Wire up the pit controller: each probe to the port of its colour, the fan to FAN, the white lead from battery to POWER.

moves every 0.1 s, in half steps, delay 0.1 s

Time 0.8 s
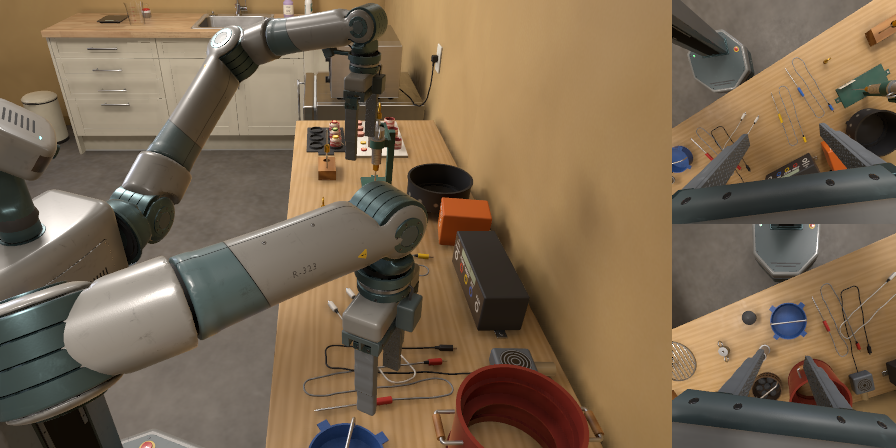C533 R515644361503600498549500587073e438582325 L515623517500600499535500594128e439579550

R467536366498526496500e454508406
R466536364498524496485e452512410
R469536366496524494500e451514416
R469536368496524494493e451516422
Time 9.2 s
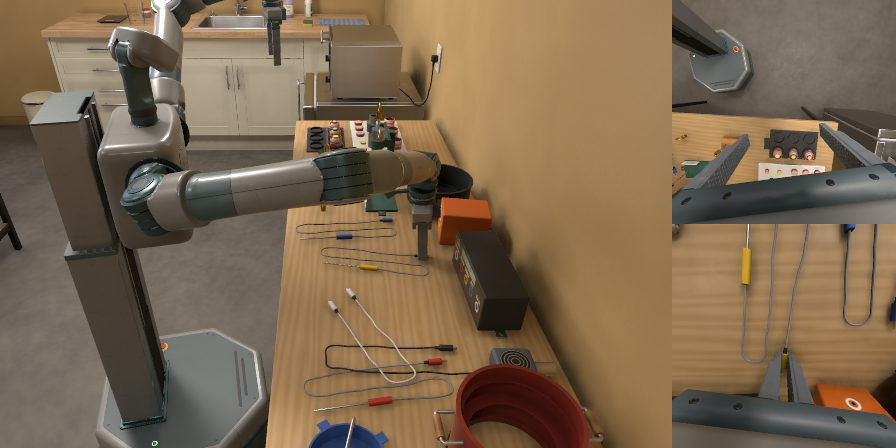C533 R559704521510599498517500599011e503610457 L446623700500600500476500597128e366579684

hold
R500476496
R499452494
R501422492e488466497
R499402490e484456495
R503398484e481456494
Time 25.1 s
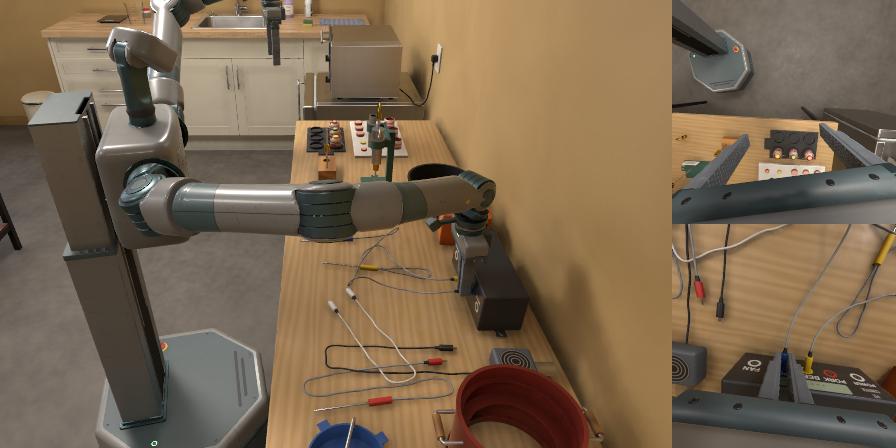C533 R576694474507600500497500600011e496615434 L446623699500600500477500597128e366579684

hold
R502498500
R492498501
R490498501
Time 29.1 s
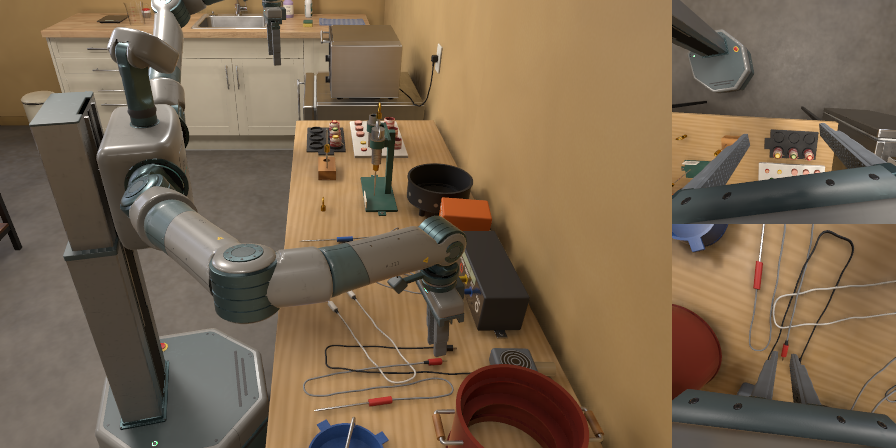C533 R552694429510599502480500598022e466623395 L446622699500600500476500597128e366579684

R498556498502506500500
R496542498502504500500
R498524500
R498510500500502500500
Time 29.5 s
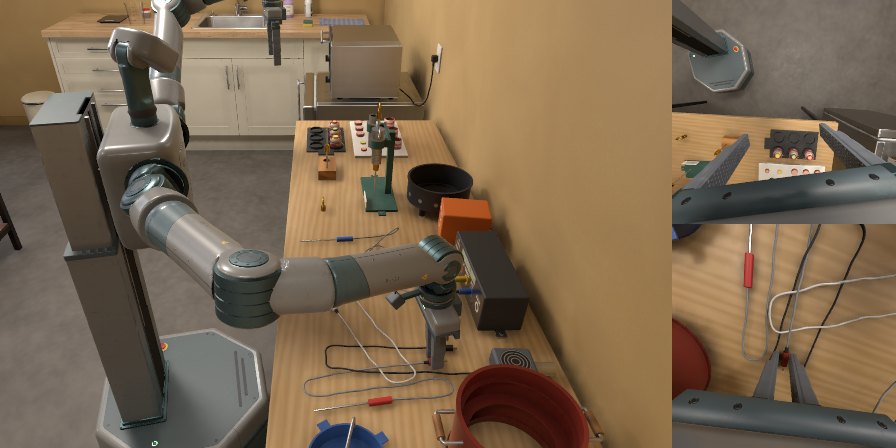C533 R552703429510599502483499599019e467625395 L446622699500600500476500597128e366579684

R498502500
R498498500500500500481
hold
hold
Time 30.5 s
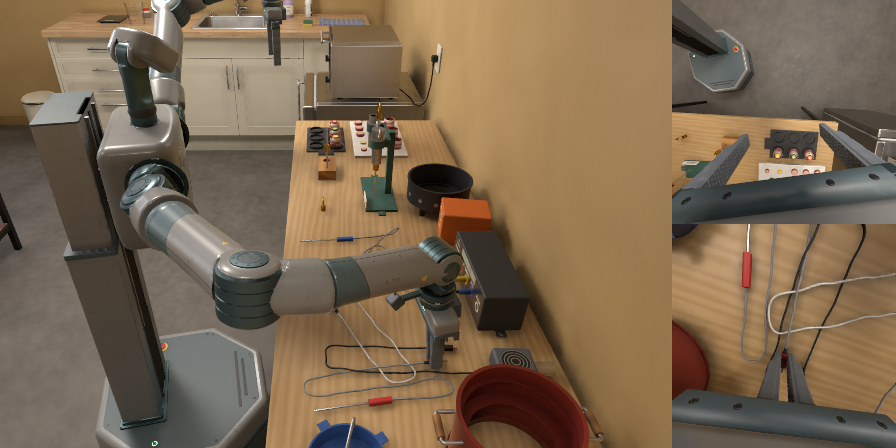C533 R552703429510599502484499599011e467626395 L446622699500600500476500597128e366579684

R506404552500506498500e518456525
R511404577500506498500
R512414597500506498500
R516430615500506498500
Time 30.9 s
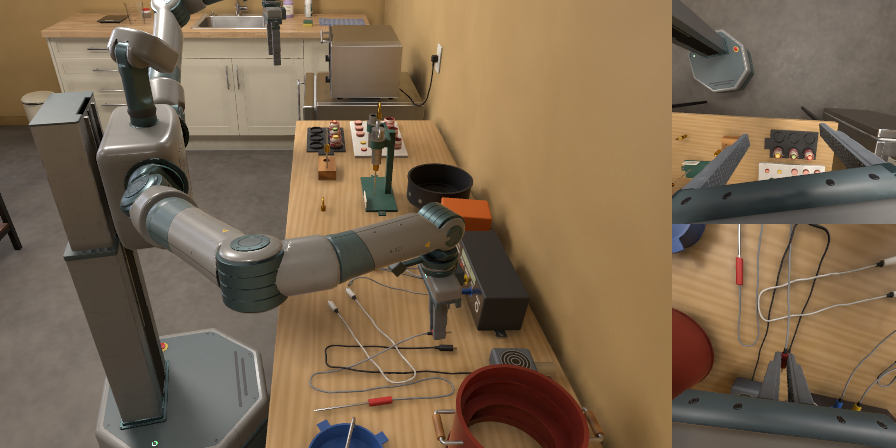C533 R554688438511599502487500599011e469620398 L446622699500600500476500597128e366579684

R519446623500506498500e554454568
R521468629500508498500e559460575
R523488631502508496500e561468579
R527508630502508496500e561478583
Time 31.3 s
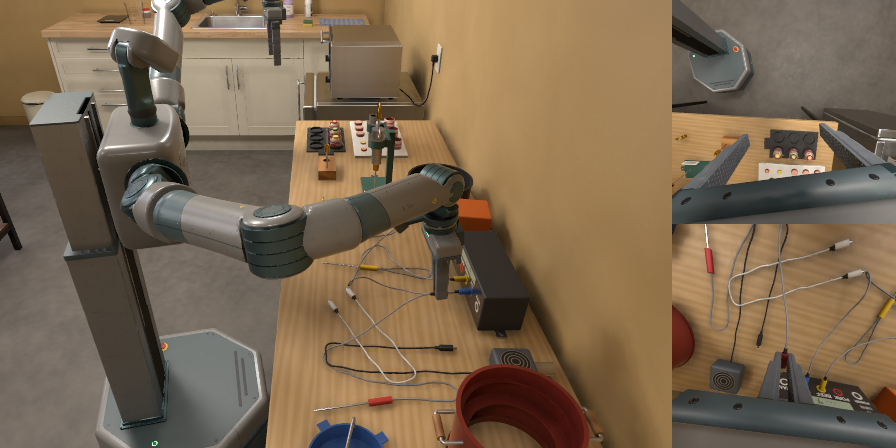C533 R557680458513599501491500600011e477612408 L446622699500600500476500597128e366579684

R529524630502506496500
R531536626502506498500
R533544624502506496500
R533550610
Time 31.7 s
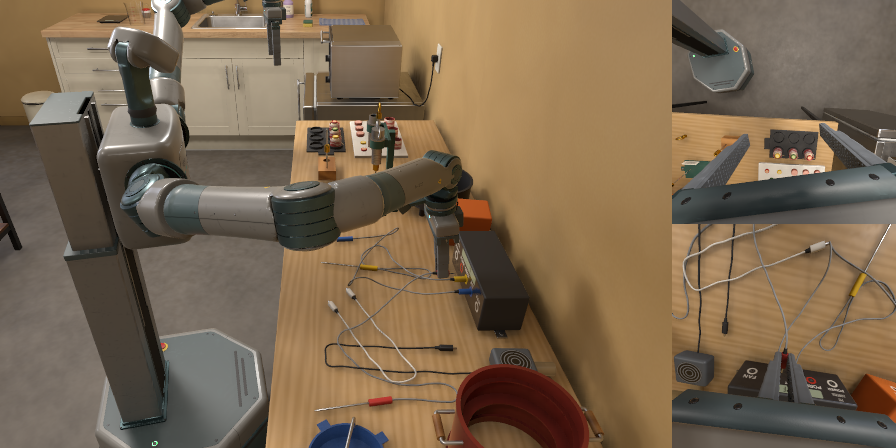C533 R562683477514599500495500600011e487609422 L446623699500600500476500597128e366579684

R534552591e551518584
R528546566
R522536542
R512520523
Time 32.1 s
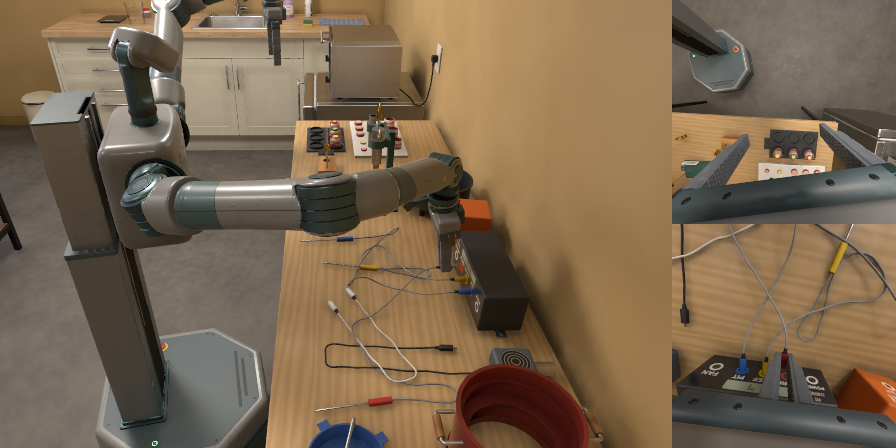C533 R568692494515599500497500600011e496612435 L446623700500600500476500597128e366579684

hold
hold
hold
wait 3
R504498498
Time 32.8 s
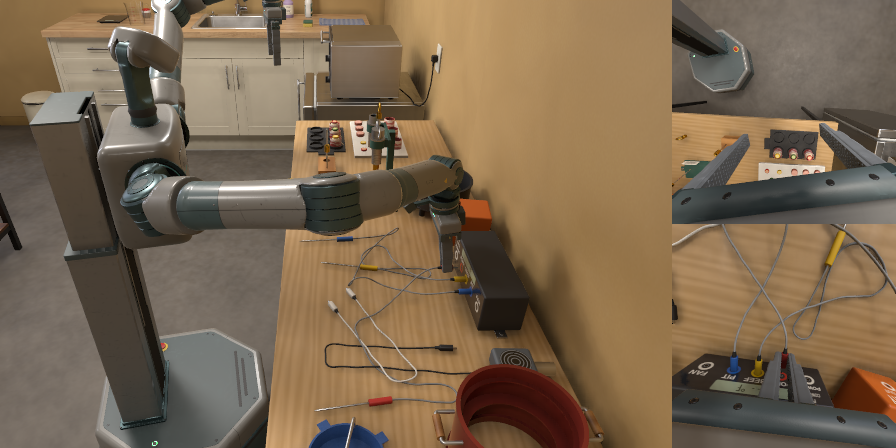C533 R570694496516599501497500600011e498613438 L446623700500600500476500597128e366579684

R508498499
R514500499
R520500500500502500500
R522498500
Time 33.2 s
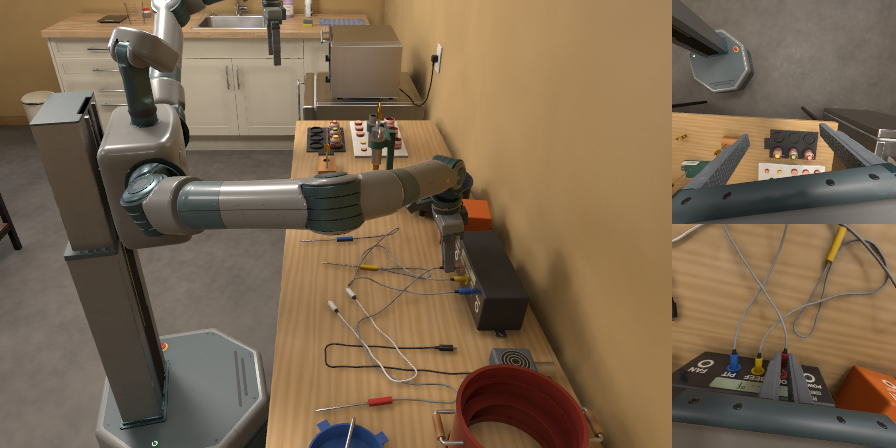C533 R571694496515599501497500600011e498614439 L446623699500600500476500597128e366579684

R524498500
R526500498
R526500498
R524500498
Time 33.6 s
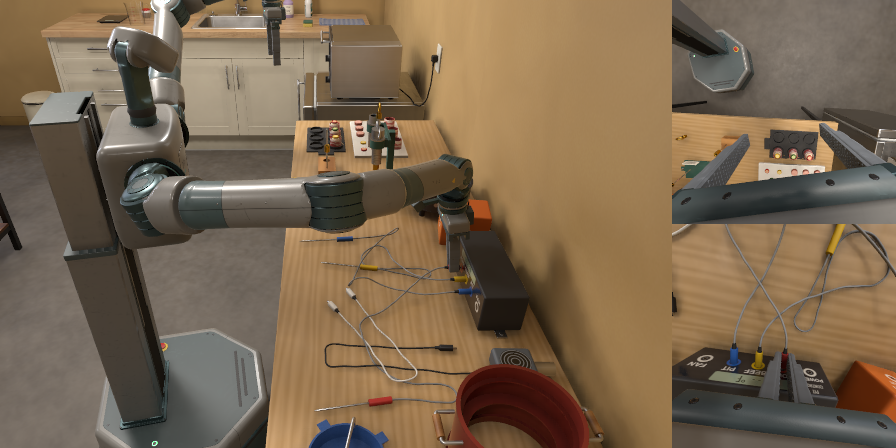C533 R574694496514599500497500600011e500615442 L446622700500600500476500597128e366579684

hold
hold
hold
R504500498
R494500497
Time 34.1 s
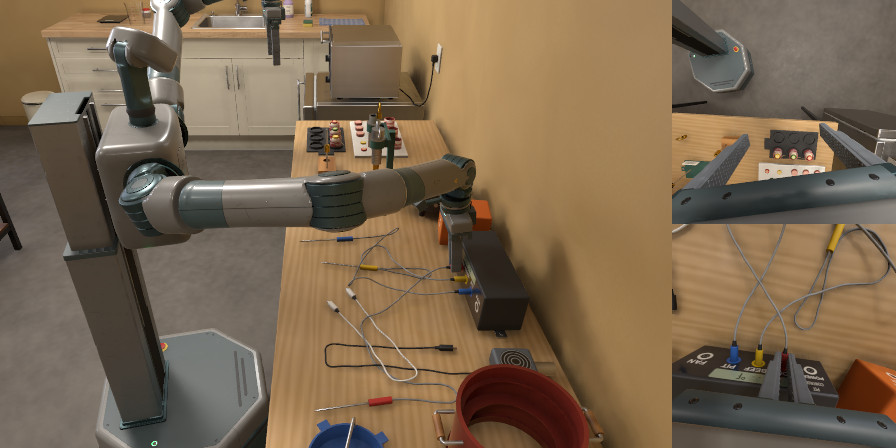C533 R575694496513599500497500600011e501616443 L446622699500600500476500597128e366579684

R492500497
hold
hold
hold
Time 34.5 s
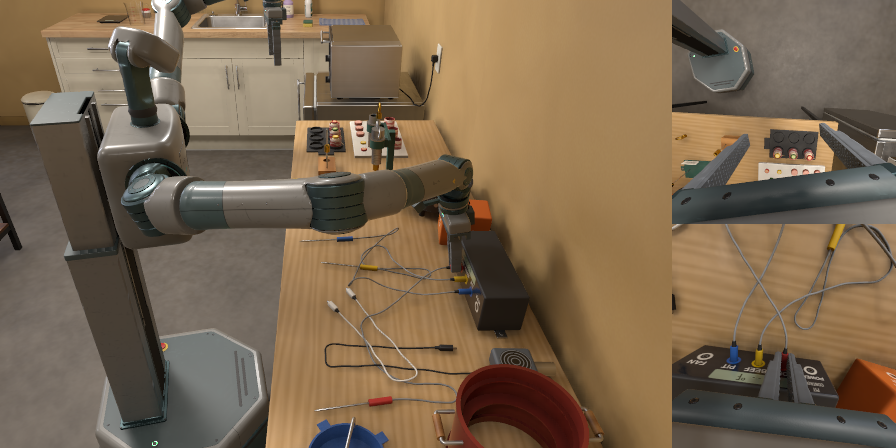C533 R575694496516599500497500600011e500615441 L447623700500600500476500597128e366579684

hold
hold
R494498499500500502519
R496498498
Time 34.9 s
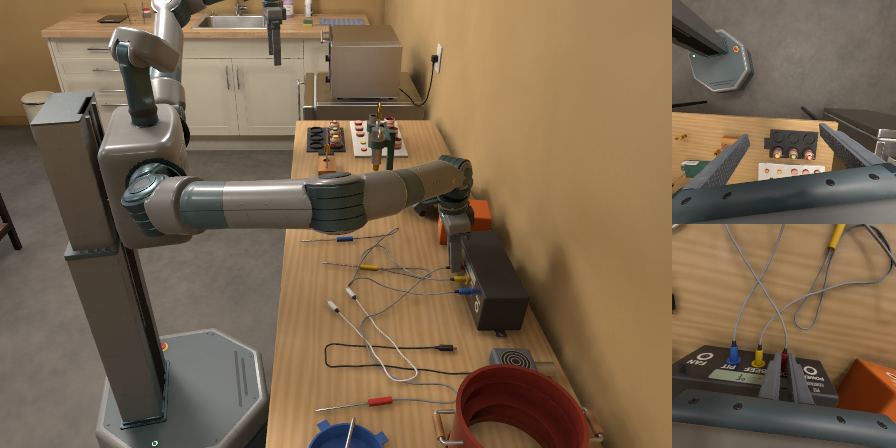C533 R575695496516599501497500600012e500615441 L446623700500600500476500597128e366579684

hold
hold
R500500498
hold
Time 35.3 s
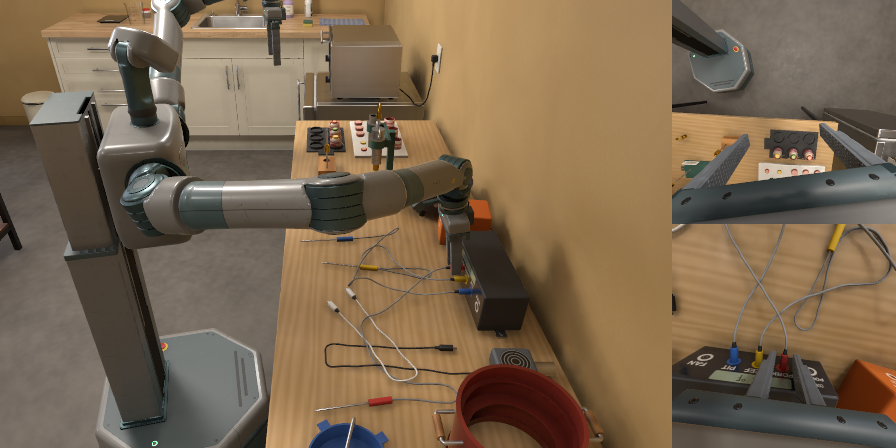C533 R575694496515599500497500600030e500615441 L446623700500600500476500597128e366579684

hold
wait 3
R487480493500500500505e494484497
R479462484500500500506
R473458460
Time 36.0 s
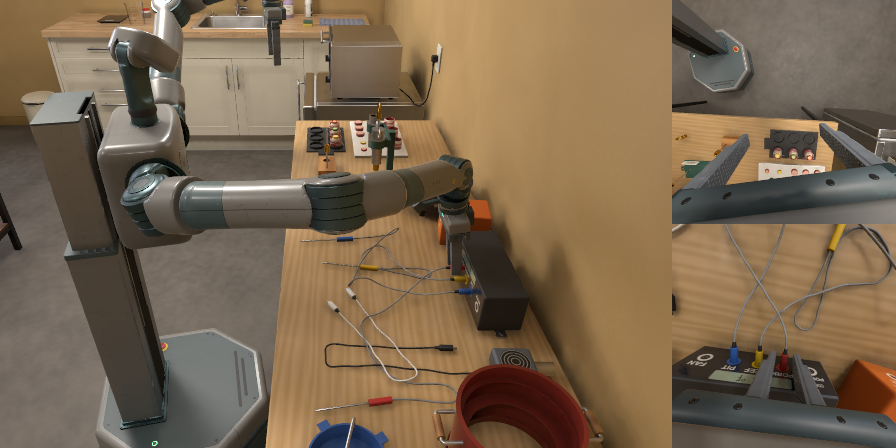C533 R574694496515599500497500600036e499615441 L446623700500600500476500597128e366579684

R470470432500502502500
R472486402500504502500
R472496380500506504500e459508417
R473502368e452508414
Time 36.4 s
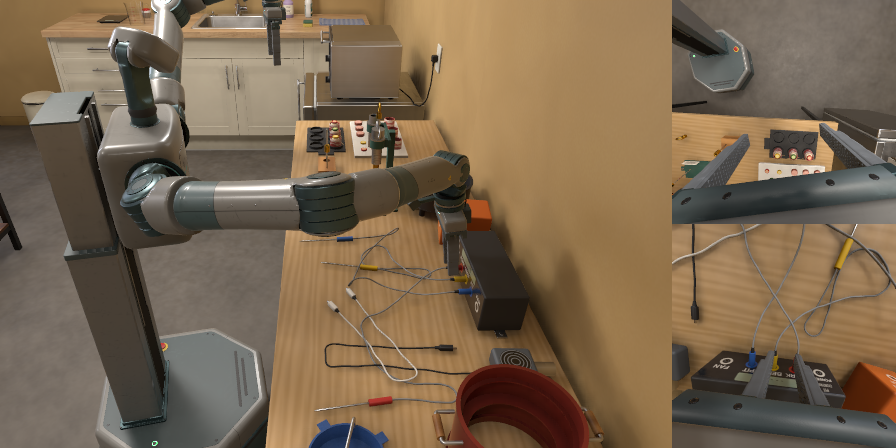C533 R570689487515599500498500600036e495612433 L446623700500600500476501597128e366579684

R470504366500504504500
R470504366500506504500
R470502366500506504500
R473504368500506504500
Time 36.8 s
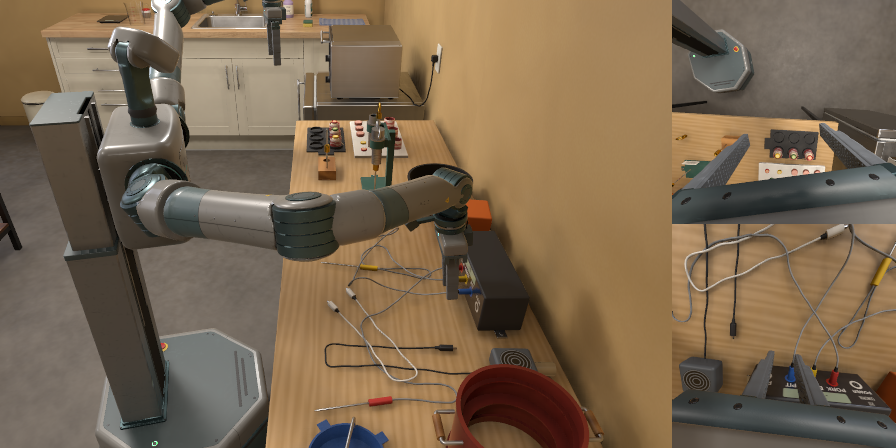C533 R565689466513599500501499600036e486614418 L446622699500600500476500597128e366579684

R473504374500504504500e453520438
R477502394498504504500e460512453
R481500417e471506468
R488500451
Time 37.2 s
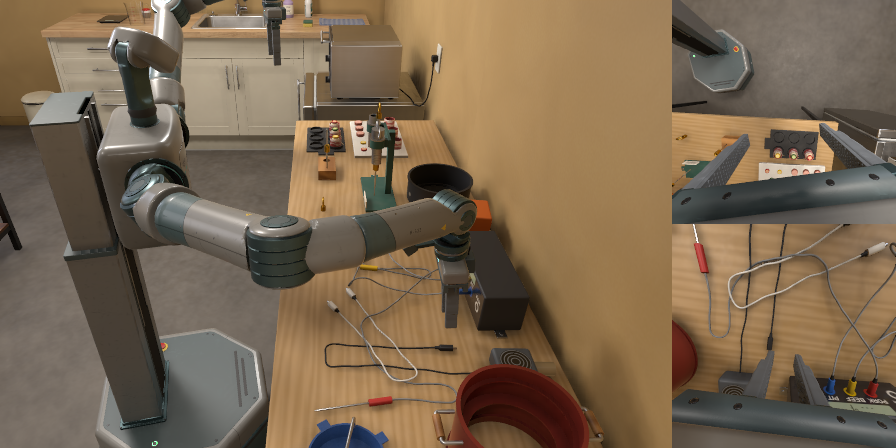C533 R561690447511599501504499600036e477617406 L446622699500600500476500597128e366579684

R494500474
hold
hold
hold
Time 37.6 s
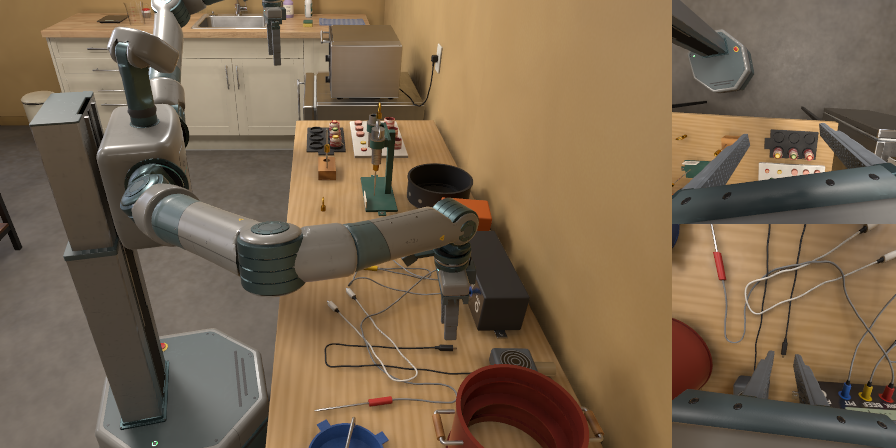C533 R560690439510599500504500600036e475618404 L446622699500600500476500597128e366579684

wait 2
R498518500500500500495
R498538500500500500488
R498558498
R500566498502498500486
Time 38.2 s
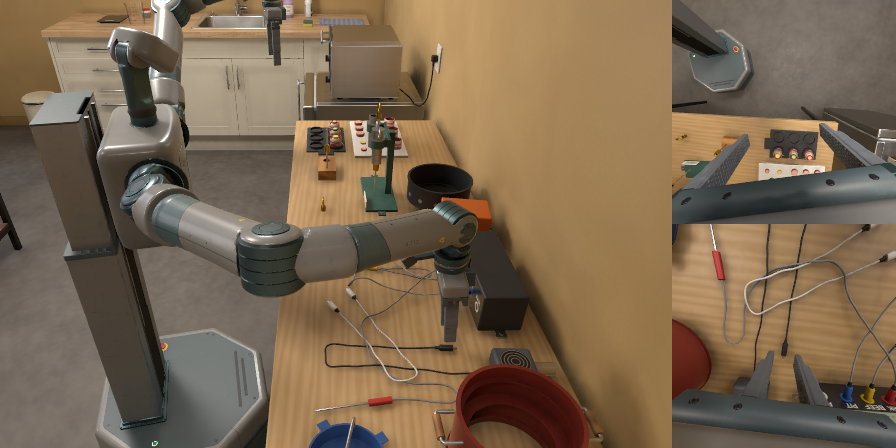C533 R560693439510599499504500600036e475619404 L446622699500600500476500597128e366579684

R500558496
R498544498
R498524498
hold
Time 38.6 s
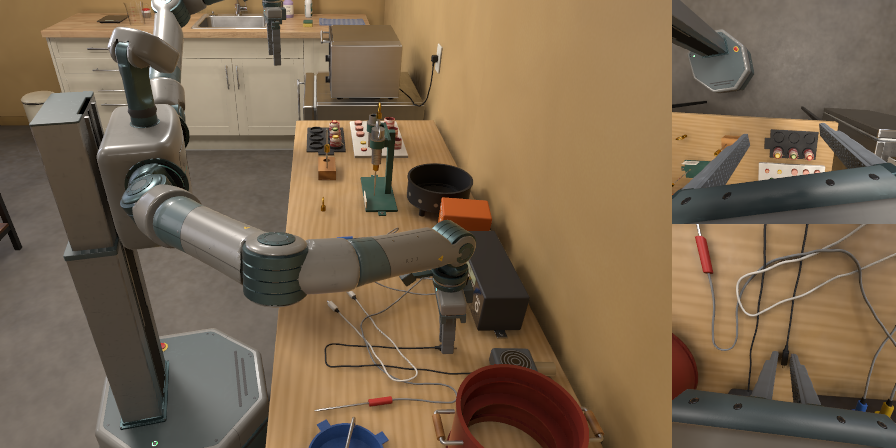C533 R560703439510600500504499600022e476623404 L446622699500600500476500597128e366579684

hold
R498498500500500500478
hold
hold
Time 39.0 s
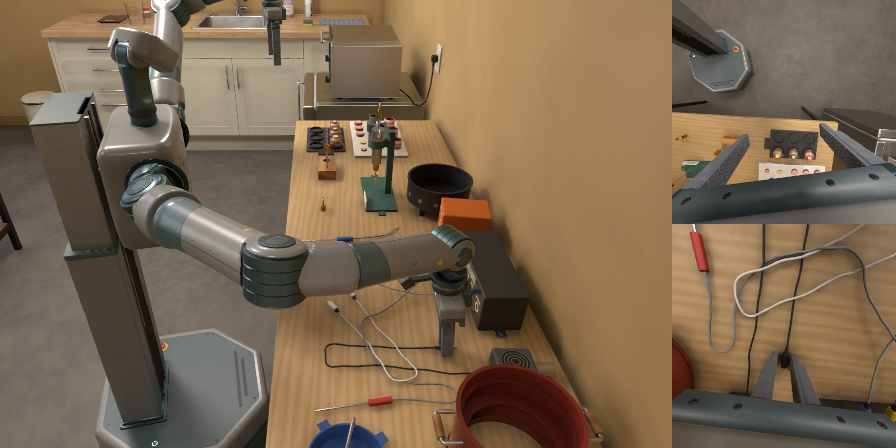C533 R560704439510599500504499600022e476623403 L446622699500600500476500597128e366579684

hold
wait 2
R498474500
R498450502e501476506
R500420504
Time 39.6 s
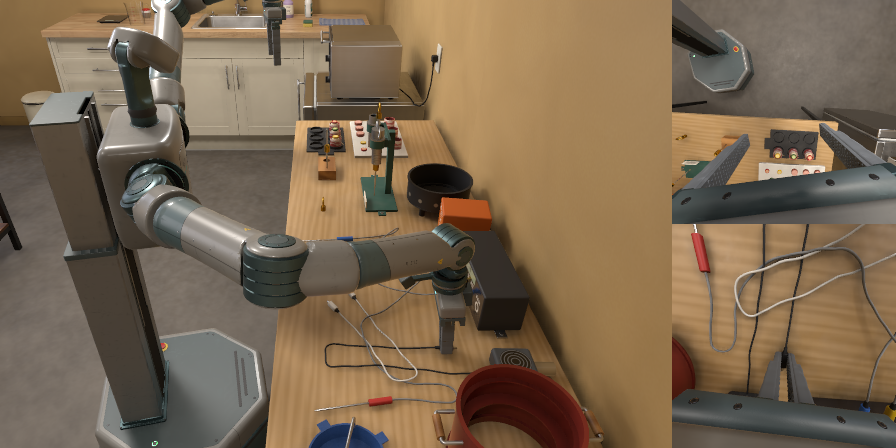C533 R560703439510600500504499600011e476623404 L446622699500600500476500597128e366579684

R503404506
R507410513498498500500
R512430523
R515458533498496500500
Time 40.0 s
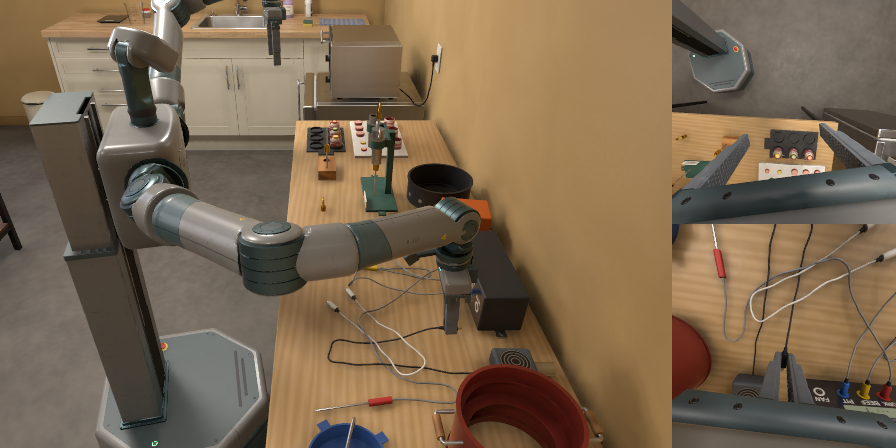C533 R561688440510599500503499600011e476618404 L446622699500600500476500597128e366579684

R520480540500496500500
R523500556500494500500
R526518572500494500500e543496553
R531534580500492500500e549500562
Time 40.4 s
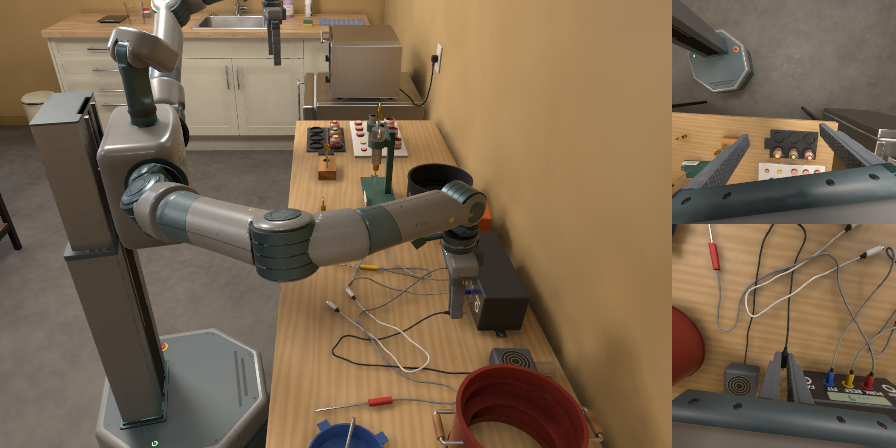C533 R564686447510600500500500600011e480615410 L446622699500600500476500597128e366579684

R535544575
R533542555
R527534534502498498500
R515522515
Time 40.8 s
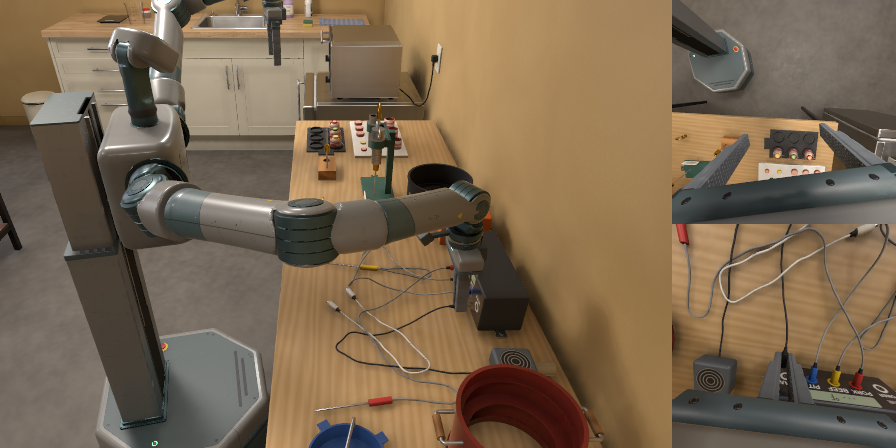C533 R570692459509600500497500600011e488616419 L446623700500600500476500597128e366579684

R506510505
hold
hold
hold
hold
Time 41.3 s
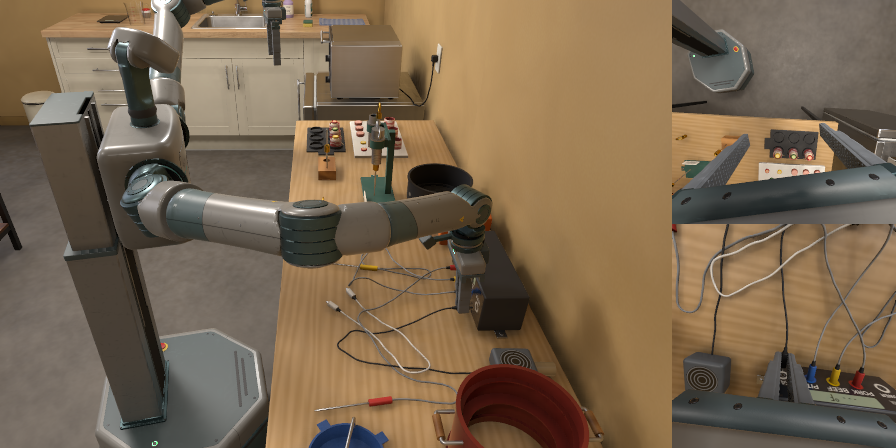C533 R572695460510599501497499600011e489617421 L446622699500600500476500597128e366579684

hold
R502498502
R508496503
R514496505
R518498502
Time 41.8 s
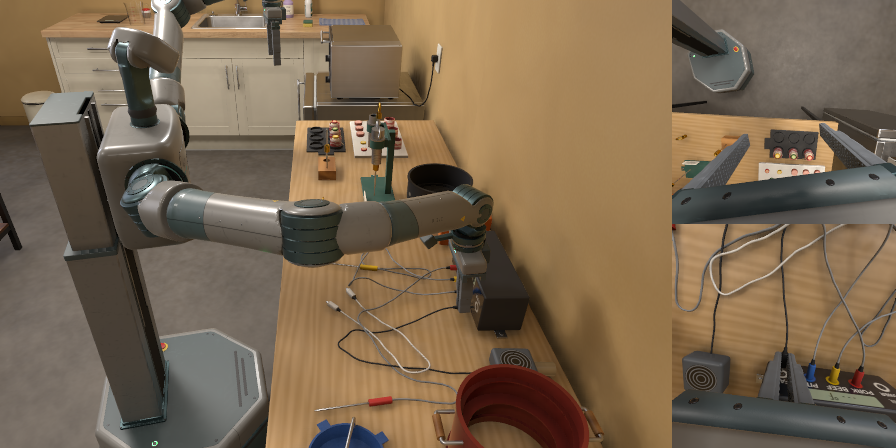C533 R573694461510599501497499600011e490618422 L446622699500600500476500597128e366579684

R518498500
R518498500
R522498500
R524498500
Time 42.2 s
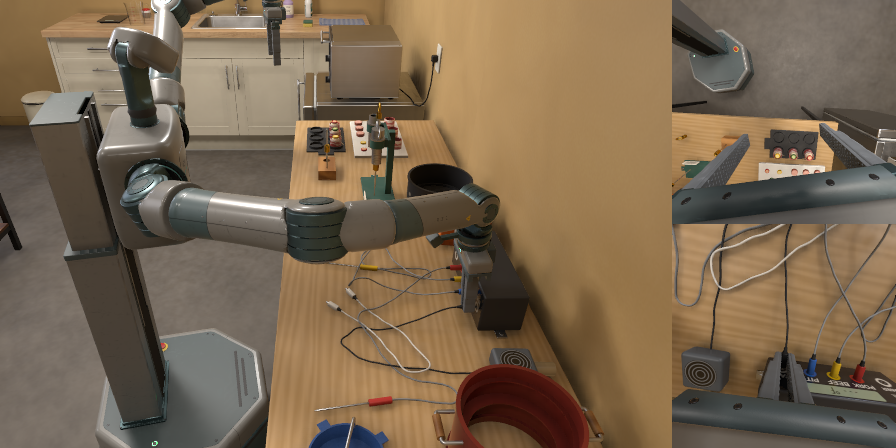C533 R575694461509600501497500600011e492618424 L446622699500600500476500597128e366579684

hold
R514498501
hold
hold
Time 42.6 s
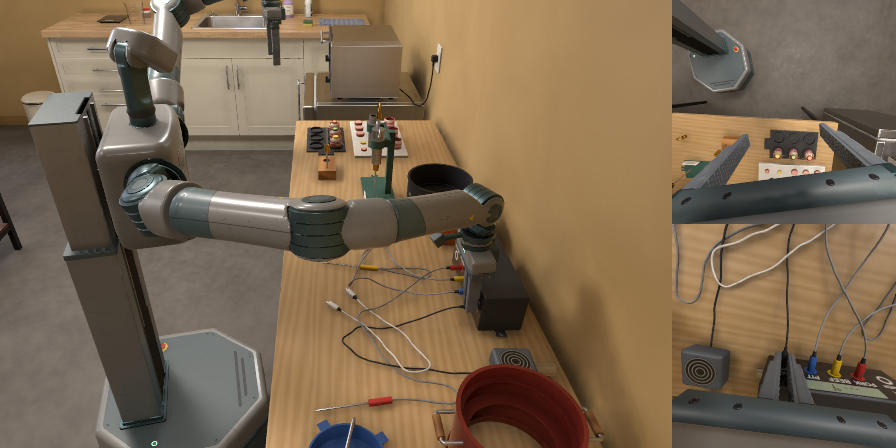C533 R576694461508600501497500600011e493619427 L446622699500600500477500597128e366579684

R502498500
R494498499
R492498499
hold
R492498501
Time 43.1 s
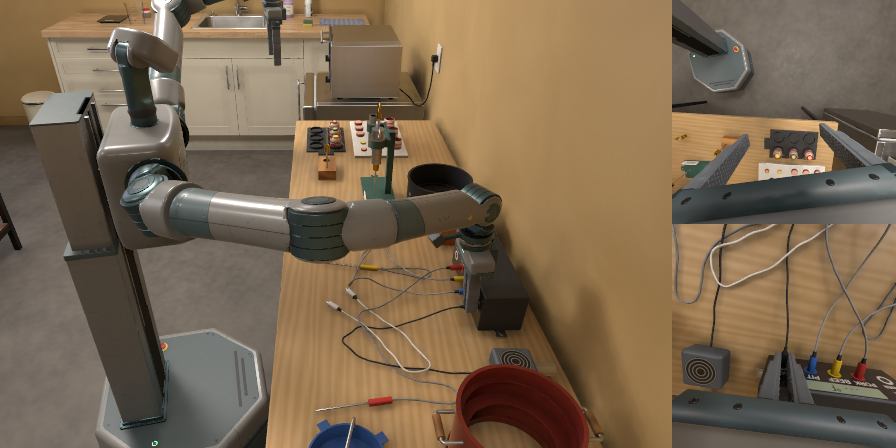C533 R576694461510600500497500600011e492618425 L447623699500600500476500597128e366579684

hold
hold
hold
R494498501500500502519
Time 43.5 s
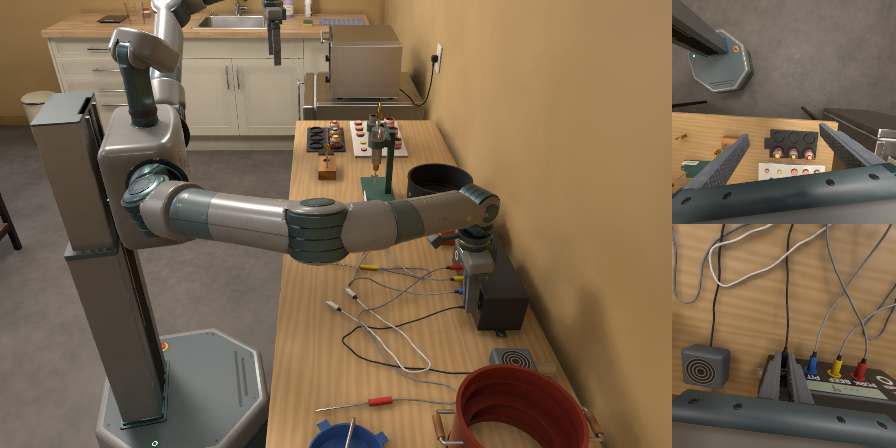C533 R576695461511599501497500600011e492618424 L447622699500600500476500597128e366579684

R496498500
hold
hold
hold
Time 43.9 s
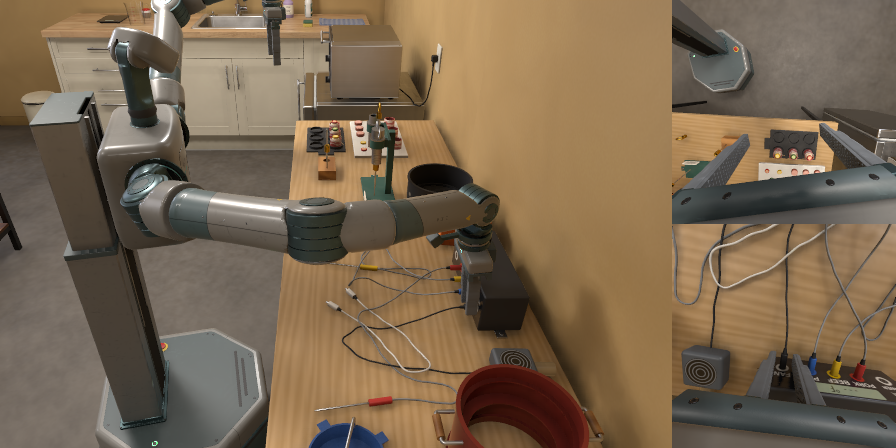C533 R576694461510599501497500600030e492618424 L446622699500600500476500597128e366579684

hold
hold
hold
R484478499500500500505e494484497
R470462503500498500506
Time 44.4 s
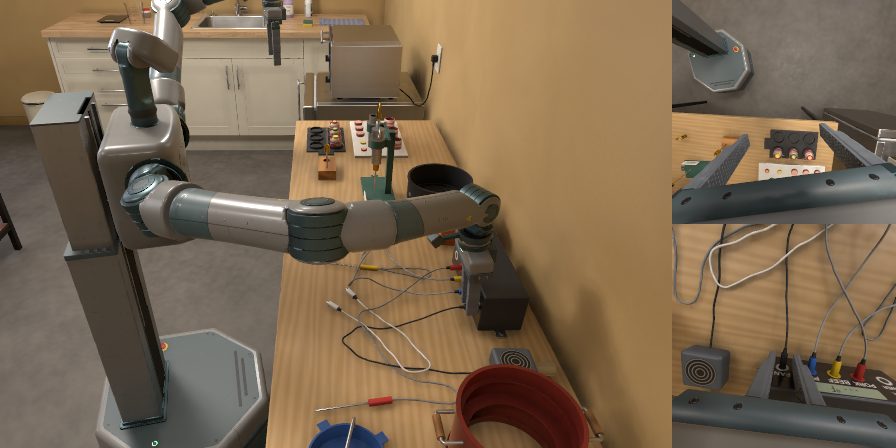C533 R576694461510600501497500600030e492619425 L446622699500600500476500597128e366579684

R460460505500490500500
R456470508500478500500
R453486512500466500500
R449494514500460500500
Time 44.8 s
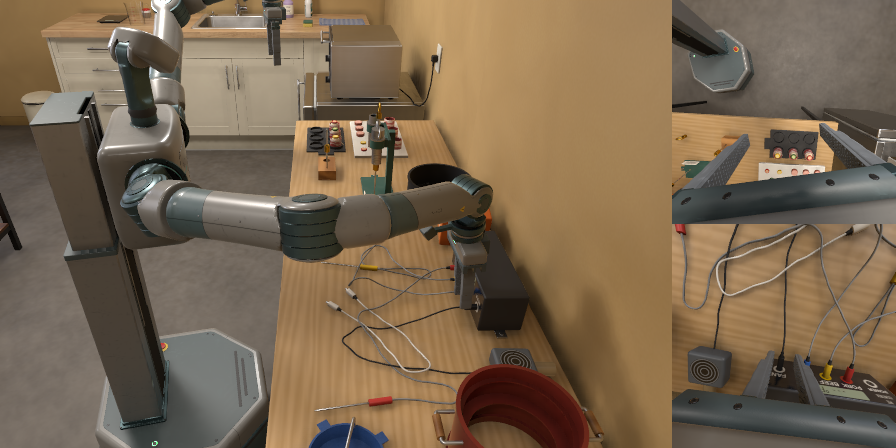C533 R572690462510599501494500600036e489615421 L446622699500600500476500597128e366579684

R445500519500456500500
R441500519500454500500
R440500521500452502500e480502474
R440500521500452502500e482500477
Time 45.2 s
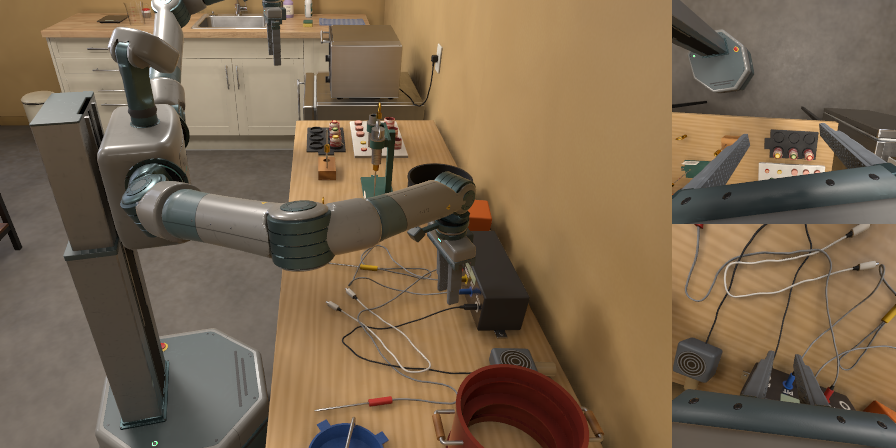C533 R564689464510599503472500596036e485615416 L446623699500600500476500597128e366579684

R440500521500454502500e482502477
R439502519500454502500e482502477
R437502519502454502500e482504477
R438502521502454500500
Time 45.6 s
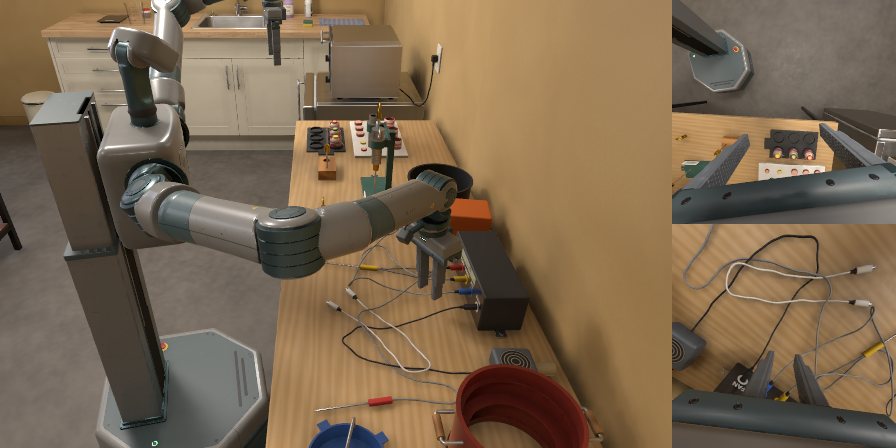C533 R553689469508600505445500583036e481616411 L446622699500600500476500597128e366579684

R438502521502454500500
R440500521500452500500
R439500519500452502500
R440500521500452502500
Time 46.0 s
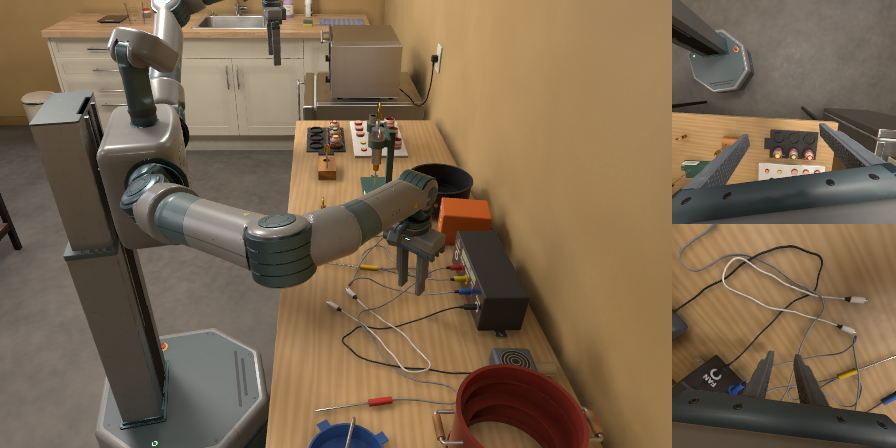C533 R543690472507599508425500566036e478617407 L446622699500600500476500597128e366579684

R438502521500454502500
R437502519500454500500
R437502519500454500500e489500489
R439500519500454500500e491498493
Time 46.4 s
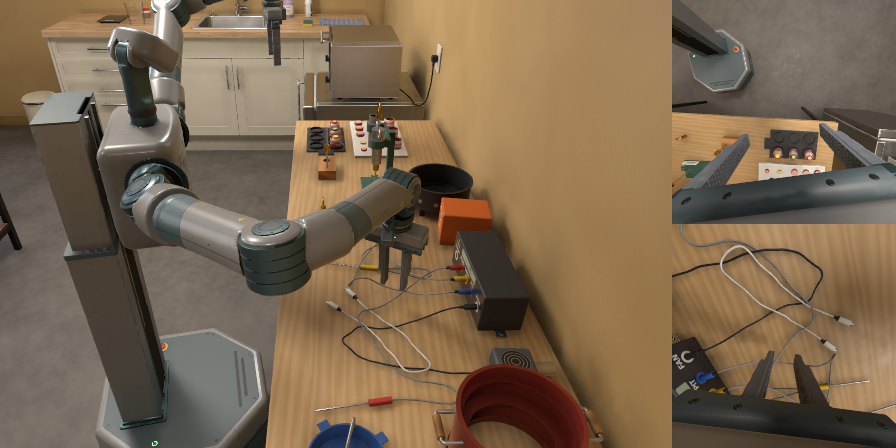C533 R533690476504600509410500543036e476618405 L446623699500600500476500597128e366579684

R439500519500454500500e491498493
R439502519502454502500
R437502519502452502500
R437502519500452502500
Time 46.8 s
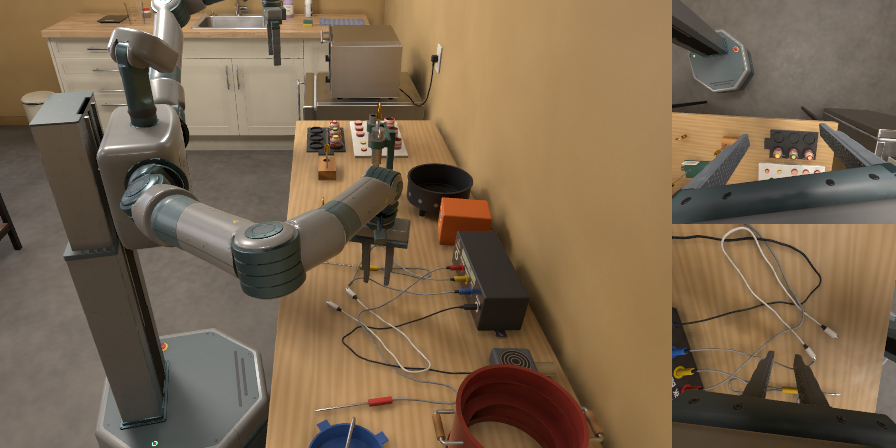C533 R524691479502600510402500518036e474618403 L446623699500600500476500597128e366579684

R437502519500454500500
R439502519500454500500
R439502519500454500500
R439500519500454500500e502498502
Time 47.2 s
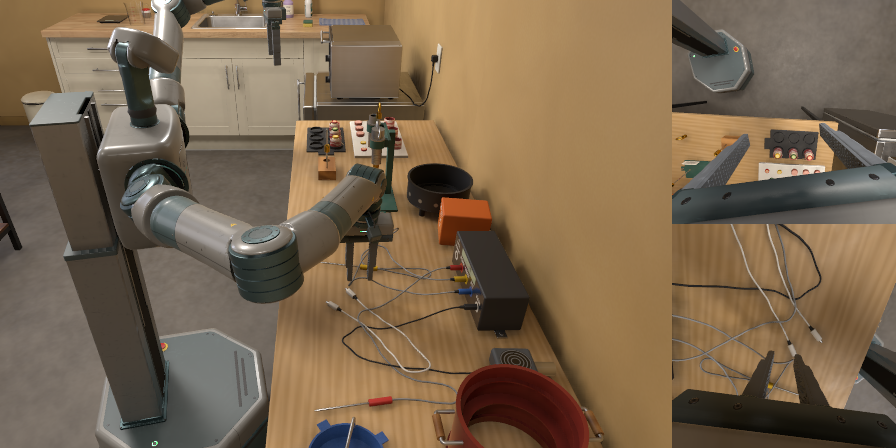C533 R514691483499600510400500491036e473619402 L446622699500600500476500597128e366579684

R439500519500454502500e504494506
R441500517500456502500e504494506
R451502514500462502500e504496504
R461500511502472500500
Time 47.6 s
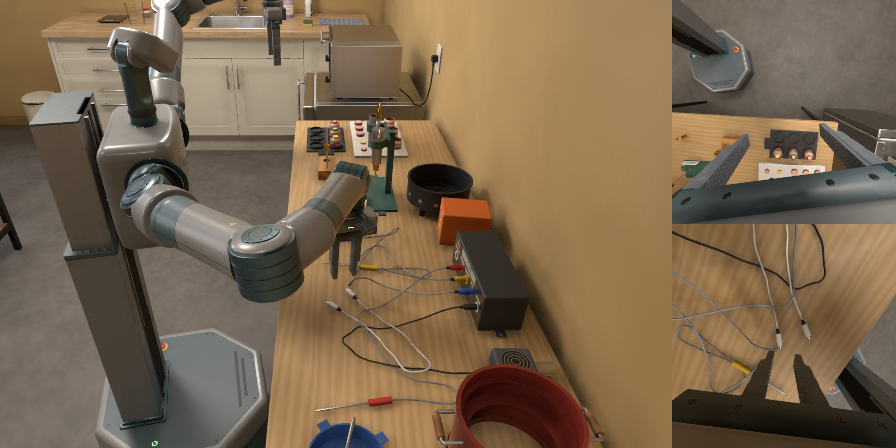C533 R505691486497600509405500468036e473618402 L446622699500600500476500597128e366579684

R476500506502482500500
hold
R494500501
hold
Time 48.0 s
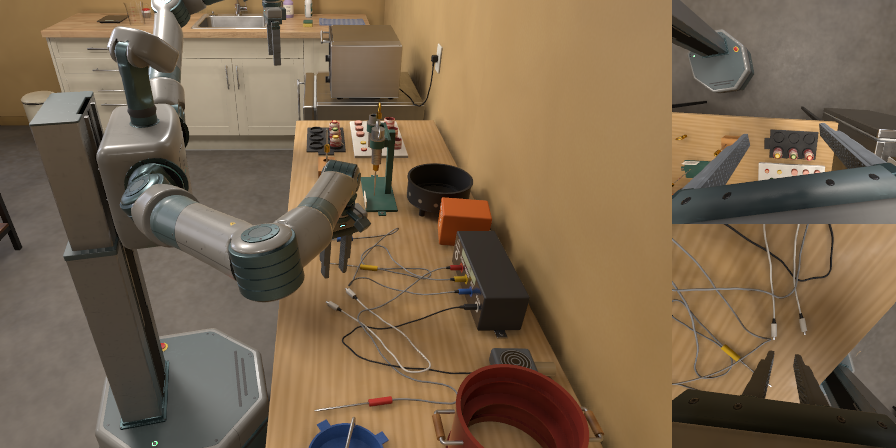C533 R500692488495599509411500454036e473618402 L446623699500600500476500597128e366579684

hold
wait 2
R515498487500496500497
R530498475500492500500
R547498464500490500500
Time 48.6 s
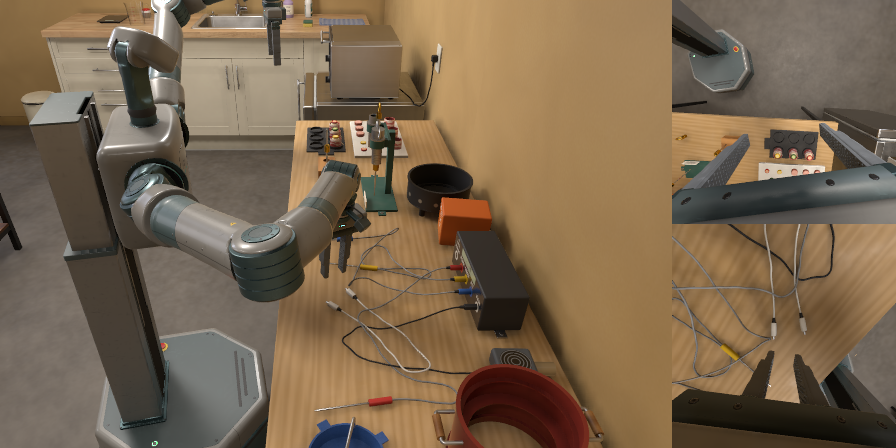C533 R499692488495599509412500453036e473618402 L446623699500600500476500597128e366579684

R555498459500488500494
R555502461500486500500
R549508466500486500497
R534524477
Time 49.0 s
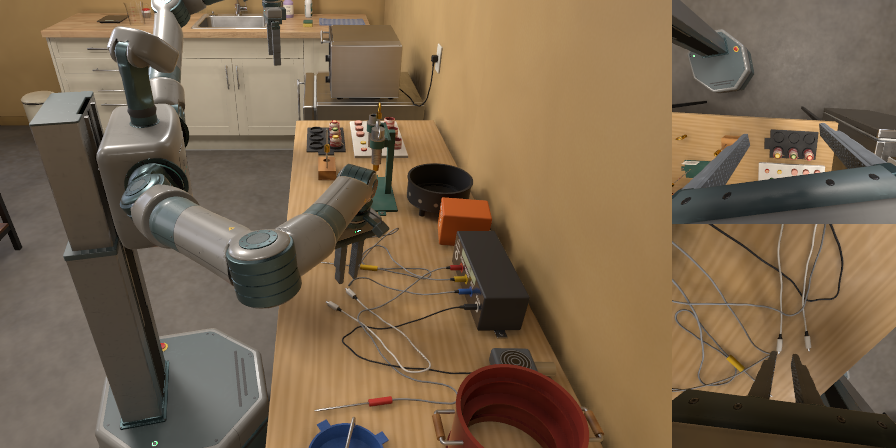C533 R508692482494599509415499447027e472620401 L446622699500600500476500597128e366579684

R517540487
R502552500e508512505
R491554511
R487544517
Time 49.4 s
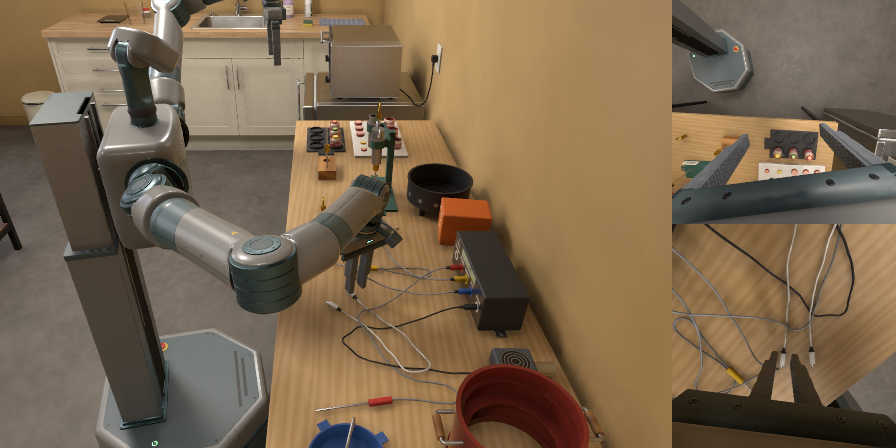C533 R512697479493599509417499444024e473623401 L446623699500600500476500597128e366579684

R485530517500500498497
R489516511
hold
hold
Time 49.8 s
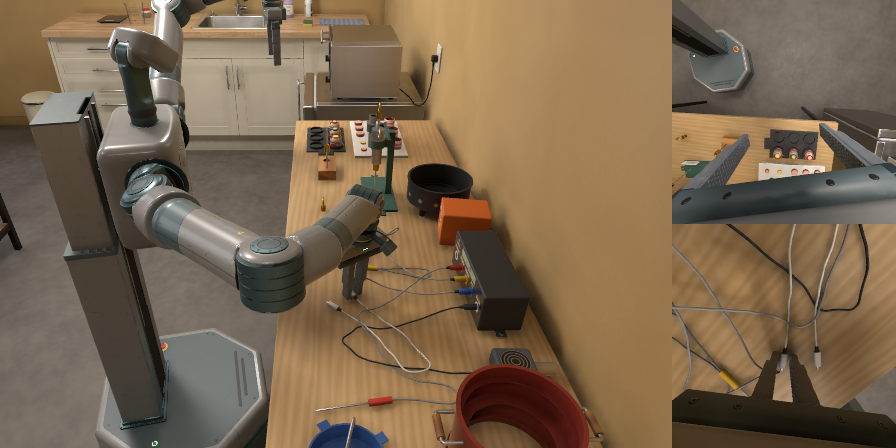C533 R511703482494599508418499443021e475624402 L446623699500600500476500597128e366579684

R498500500500500500479
hold
hold
hold
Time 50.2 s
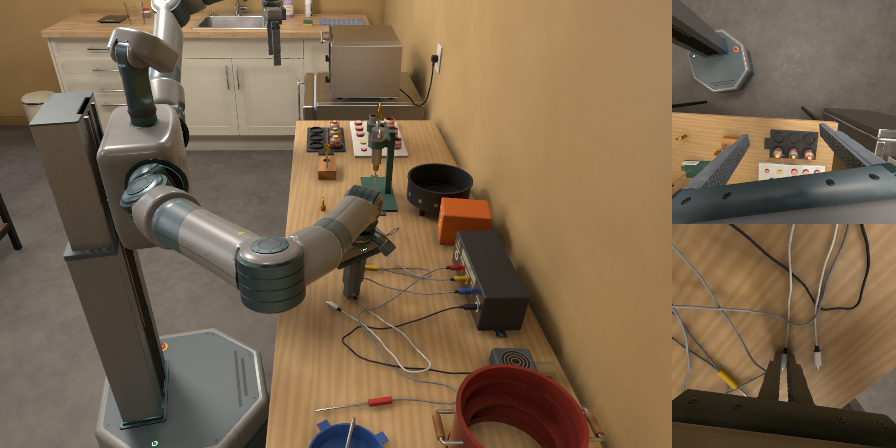C533 R510704482494599508418500443011e475624402 L446622699500600500476500597128e366579684

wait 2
R498474496500508500500
R497448492500514500500
R503416492500524500500
R507404493500528500500
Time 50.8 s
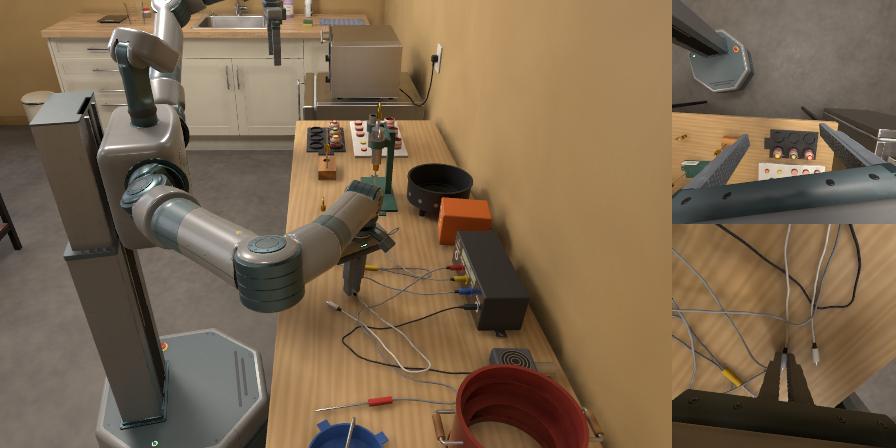C533 R510699481494599508415499447011e474623402 L446623699500600500476500597128e366579684

R514418501500534500500e497464506
R521442506500538500500
R525464514500542500500
R530476518500546500500
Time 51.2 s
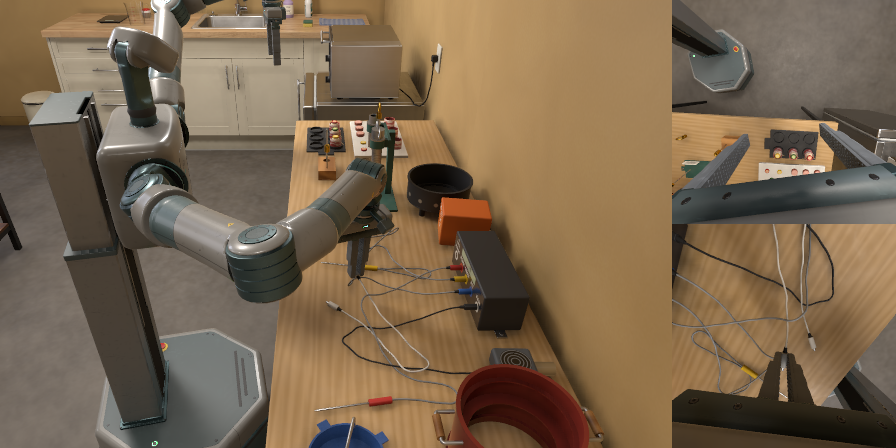C533 R513687482496599510406500465011e473618401 L446622699500600500476500597128e366579684

R534482521500548500500
R538486523500548500500
R540488525500548500500
R542488526500548498500e525478534
